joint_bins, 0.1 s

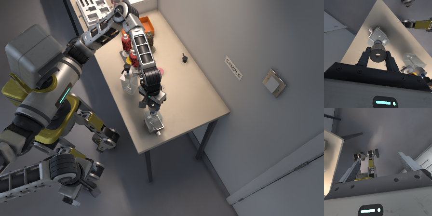R joints -21 127 43 106 -52 95 -142, 365 -289 297, 0 0 -100, 0 -100 0, 110. L joints 133 26 -126 94 -52 76 123, 449 126 207, 0 0 -100, -95 32 0, 42. Torso joints 392. Base. Camera 657 -370 1120, -16 47 -87, 94 33 1

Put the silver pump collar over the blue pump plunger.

128 128 128 127 128 128 128 255 124 129 129 130 124 126 131 74 127 128 128 128
